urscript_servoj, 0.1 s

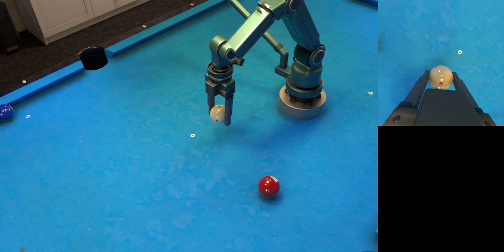R joints 9 24 99 0 54 -9, 289 -86 84, 4 -1 -100, 0 -100 1, 57. Camera 850 514 815, -44 -59 -68, -75 65 -8
servoj([0.1546, 0.4219, 1.7287, -0.0007, 0.9471, -0.1566])
rq_move(75)

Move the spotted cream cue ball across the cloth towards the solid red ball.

servoj([0.0317, 0.5828, 1.4590, 0.0007, 1.0506, -0.0337])
rq_move(87)
